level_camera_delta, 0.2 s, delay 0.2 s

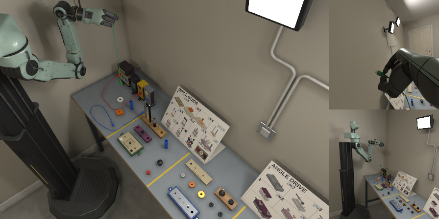R -250 691 1173, 74 54 40, 64 -37 -67, 2, tips 23 40 129, 24 67 131, 8 54 75, -14 52 67. Base. Camera 1379, 0 77 64, 100 0 0

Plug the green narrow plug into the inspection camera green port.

R502500499500500500498t501510496i502489493m500500500r500500500 B494500526
